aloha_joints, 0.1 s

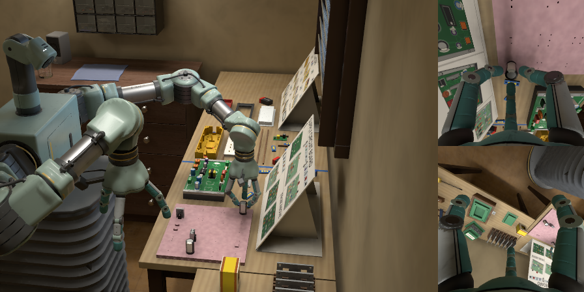R joints 119 60 -85 111 -123 146 89, 386 -320 318, 0 0 -100, 0 100 0, 142, tips 0 -82 147, 71 41 147, -71 41 147. L joints 96 31 -111 78 -107 88 -131, 583 208 53, 0 0 -100, -87 -50 0, 32, tips 0 24 146, 21 -12 147, -20 -12 147. Torso joints 293. Base. Camera 708 -1236 984, -12 88 -46, 99 14 0
[1.682, 0.538, -1.929, 1.365, -1.862, 1.538, -2.285, 0.22, 0.000, 0.024, 0.146, 0.021, -0.012, 0.147, -0.020, -0.012, 0.147, 2.078, 1.045, -1.478, 1.944, -2.142, 2.554, 1.546, 1.00, 0.000, -0.082, 0.147, 0.071, 0.041, 0.147, -0.071, 0.041, 0.147, 0.293, 0.000, 0.000, 0.000]

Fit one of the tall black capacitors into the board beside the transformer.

[1.663, 0.535, -1.929, 1.360, -1.868, 1.520, -2.278, 0.22, 0.000, 0.024, 0.146, 0.020, -0.012, 0.146, -0.020, -0.012, 0.146, 2.078, 1.045, -1.478, 1.944, -2.142, 2.554, 1.546, 1.00, 0.000, -0.082, 0.147, 0.071, 0.041, 0.147, -0.071, 0.041, 0.147, 0.293, 0.000, 0.000, 0.000]
